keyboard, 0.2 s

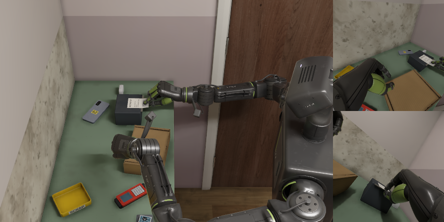R -74 1156 1260, -82 58 1, -58 -82 2, 0, tips 16 40 124, 18 53 126, 6 44 66, -9 40 59, -21 40 53. L -121 1107 997, 18 81 56, 95 0 -30, 6, tips 15 -32 125, 16 -62 125, 6 -44 74, -10 -40 66, -21 -39 59. Base. Camera 2001, 0 69 72, 100 0 0

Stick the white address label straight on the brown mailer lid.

R> d2 r9 s1 middle 0 1 -1 L> a1
